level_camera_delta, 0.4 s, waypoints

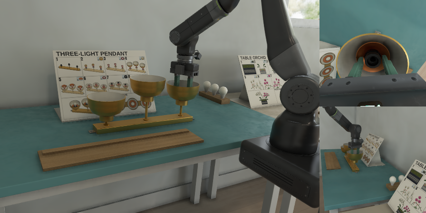R 112 287 1186, 0 100 0, 79 0 -61, 48. Base. Camera 416, 2 29 96, 100 -6 0

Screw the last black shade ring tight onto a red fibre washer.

R500500500501438500495 B500500500
